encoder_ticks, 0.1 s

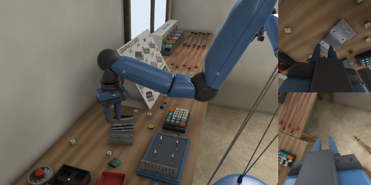R joints 29 -8 138 0 -95 0, 411 -398 191, 50 -27 -82, -48 -88 0, 28. L joints 44 13 97 1 -111 -55, 389 515 76, 0 -1 -100, -18 -98 1, 28. Torso joints 702. Base. Camera -238 895 564, 69 -56 -47, -63 -78 0
2378,1953,3619,2052,965,2043,28,2553,2201,3155,2054,786,1424,28,702,0,0,2048

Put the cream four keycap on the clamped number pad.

2378,1952,3619,2051,965,2043,28,2595,2291,3026,2048,828,1436,28,702,0,0,2048
